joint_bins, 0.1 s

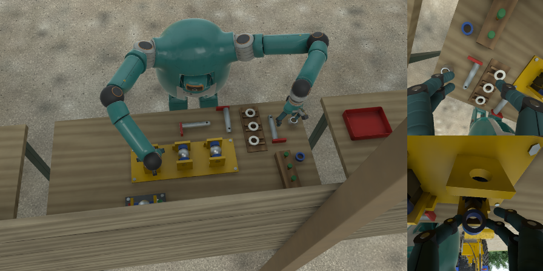R joints 120 54 -115 74 133 -100 112, 458 -248 97, -59 -10 -80, 17 -98 -1, 45, tips 0 -30 146, 12 41 147, -12 24 148. L joints 115 100 -81 110 -70 95 -30, 416 375 202, -1 -1 -100, 40 -92 0, 73, tips 0 46 145, 12 -45 147, -12 -45 147. Torso joints 438. Base. Camera 1209 -130 1558, -48 8 -87, 12 99 2

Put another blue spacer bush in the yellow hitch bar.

126 127 128 129 127 131 130 61 128 128 128 128 128 128 128 128 128 128 128 128 128 128 128 128 151 128 128 128 128 128 128 128 128 128 128 128 128 128
